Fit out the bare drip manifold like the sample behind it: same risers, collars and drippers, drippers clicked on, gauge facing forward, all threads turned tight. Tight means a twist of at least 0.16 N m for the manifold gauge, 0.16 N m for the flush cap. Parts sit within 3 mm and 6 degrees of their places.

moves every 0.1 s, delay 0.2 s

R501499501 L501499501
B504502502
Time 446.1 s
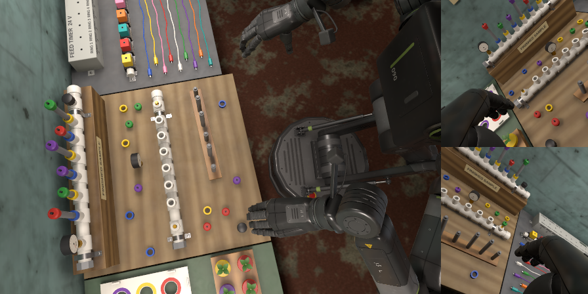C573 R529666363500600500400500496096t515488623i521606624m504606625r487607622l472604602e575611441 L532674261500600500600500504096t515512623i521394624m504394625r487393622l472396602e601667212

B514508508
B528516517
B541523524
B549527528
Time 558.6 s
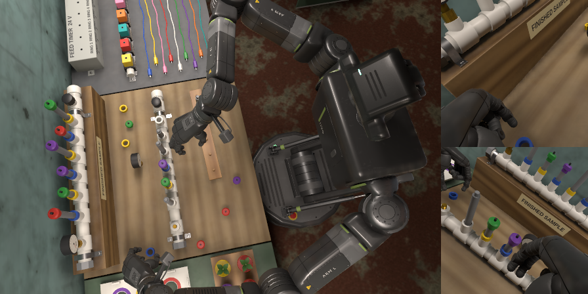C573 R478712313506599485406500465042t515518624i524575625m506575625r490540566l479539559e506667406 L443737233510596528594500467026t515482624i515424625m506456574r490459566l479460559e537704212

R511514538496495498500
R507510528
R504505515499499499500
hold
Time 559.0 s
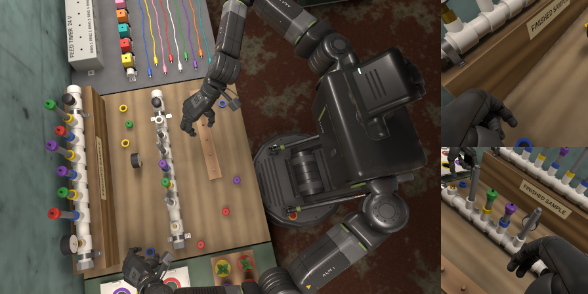C573 R484719329510597478409499458042t515518624i524575625m506575625r490540566l479539559e519676427 L443737234510596528594500467026t515482624i515424625m506456574r490459566l479460559e537704212

hold
hold
hold
hold
hold
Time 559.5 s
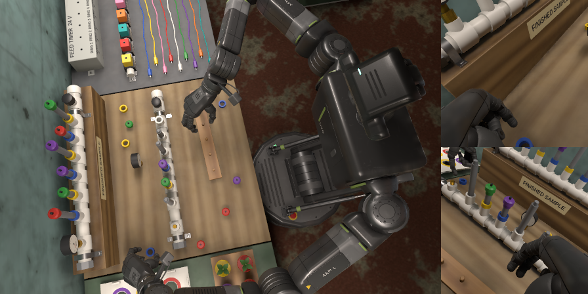C573 R485720332511597477410500457042t515518624i524575625m506575625r490540566l479539559e522678430 L443737234510596528594500467026t515482624i515424625m506456574r490459566l479460559e537704212

R501499499
hold
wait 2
L502508500t500498500i500503500
L502516500t500496500
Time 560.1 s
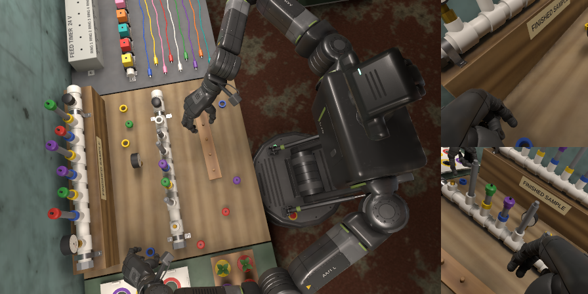C573 R485720332511597478410500457042t515518624i524575625m506575625r490540566l479539559e522678430 L443737234510596528594500467026t515482624i515424625m506456574r490459566l479460559e537704212

L502518500t501492499i501508499m500500498r500500498l500500498
L501511501t500496500i500504500m501500500r500500501l500501500
L501505501t500497500i500504500m500500501r500500501
Lt499498501i499503501m500500501
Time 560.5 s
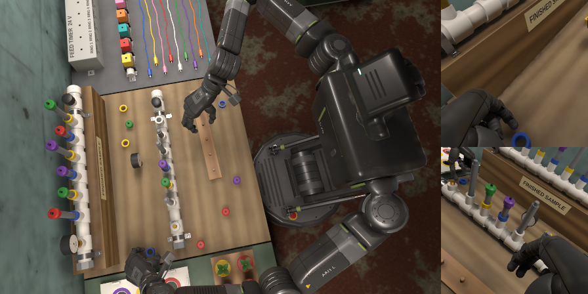C573 R485720332511597478410500457042t515518624i524575625m506575625r490540566l479539559e522678430 L443743233510596528594500467018t516476624i516430625m506456573r490459565l478460558e538707212

Lt499497500i499504500
Lt500496500i500505500
L501499500t500495500i500506500
Lt500499500i500502500
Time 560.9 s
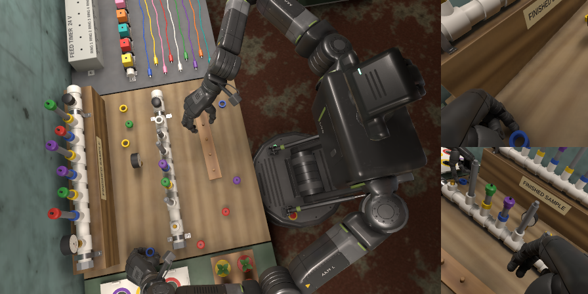C573 R485720332511597478410500457042t515518624i524575625m506575625r490540566l479539559e522678430 L443744234510596528594500467014t515474624i515433626m506457574r490460566l478461559e538707212

Lt501495498i501506498m500500499r500500499l501499500
L501493501500499500500t501491497i502510497m500500497r500500497l501499498
L502482501500497500500t501488497i502511497
L504466505500495500500m500500497r500500497l501500497e503488490
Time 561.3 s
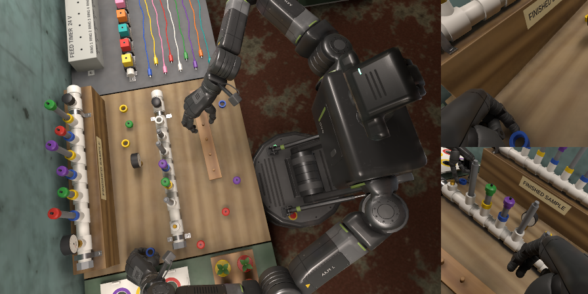C573 R485720332511597478410500457042t515518624i524575625m506575625r490540566l479539559e522678430 L443744234510596528594500467012t515473624i515435625m506456574r490460566l479461559e538707212

Re500496500 L507455512500491500500m500500497r500500497e506485486
L511450521500488500500i501511497m500500497l500500498
L515451528500485500500m500500497r500500497l500500498
L518455534500484500500
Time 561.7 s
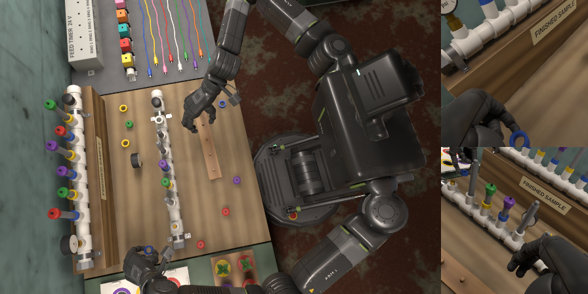C573 R485720332511597478410500457042t515518624i524575625m506575625r490540566l479539559e522678430 L445731237507596529597500475011t515472624i516435625m506456570r490460562l479461556e539704209

L519460538500483500500m500500497r500500497l500499498
L520462541501483500500
L521464543501484499500m500500497r499499498l500499498
L521465542501486499500
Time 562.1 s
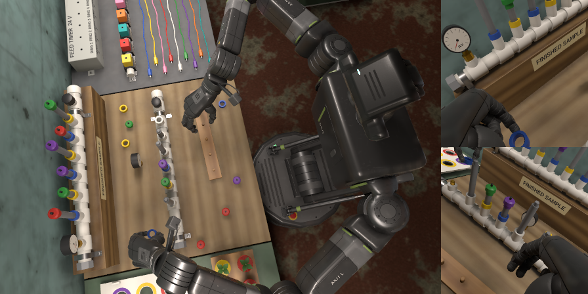C573 R485720332511597477410500457042t515518624i524575625m506575625r490540566l479539559e522677430 L452713251500596529600501499011t515472624i515436625m507456566r491460558l479460553e542698205

L520467541500487499500
L517476534500490500500m500499498r500499499l500499499
L512490525500494500500
L508500515e496497504
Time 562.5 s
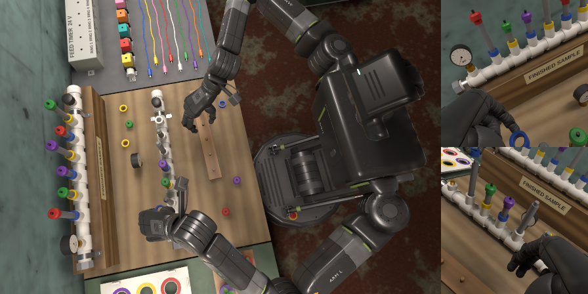C573 R485720332511597477410500457042t515518624i524575625m506575625r490540566l479539559e522677430 L458702265495596529599500515011t515472624i515436625m507456564r490459557l479459552e538694207

Lr500499499
hold
hold
hold
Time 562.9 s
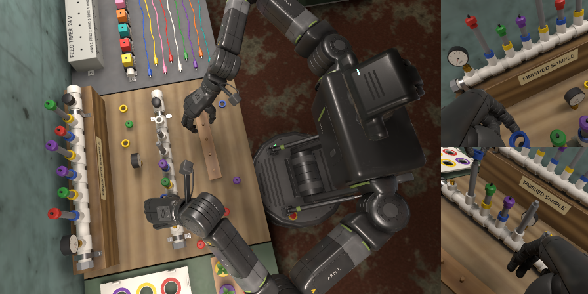C573 R485720332511597477410500457042t515518624i524575625m506575625r490540566l479539559e522677430 L461701271494596529598500519012t515472624i515436625m507455562r490458556l478458551e536692210

L501503499
L501508500
L501513500
L501516500
L501521499500499500500
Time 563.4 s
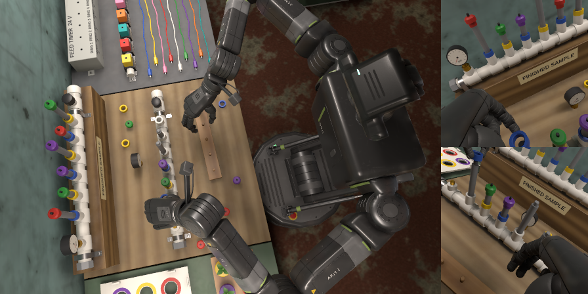C573 R485720332511597477410500457042t515518624i524575625m506575625r490540566l479539559e522677430 L461703271495596529598500518012t515472624i515436625m507455562r490458556l478458551e536693209

L501526499
L501529500
L501530500
L501530500
